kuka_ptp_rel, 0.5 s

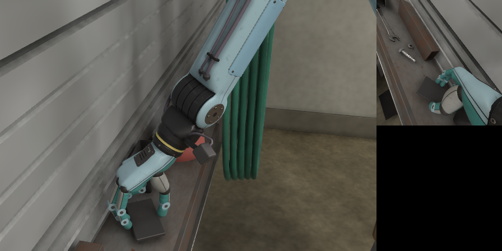R joints 80 32 37 130 -72 -9 26, 637 -363 27, 0 0 -100, 100 -7 0, 49, tips 15 13 125, 24 78 126, 6 78 125, -9 41 60, -21 40 54. Torso joints 468. Camera 773 172 524, -34 -80 -49, -92 39 -1

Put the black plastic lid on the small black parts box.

PTP_REL {A1 20.88, A2 7.83, A3 26.40, A4 -0.61, A5 -1.32, A6 16.27, A7 -2.21}
GRIP(34.6)
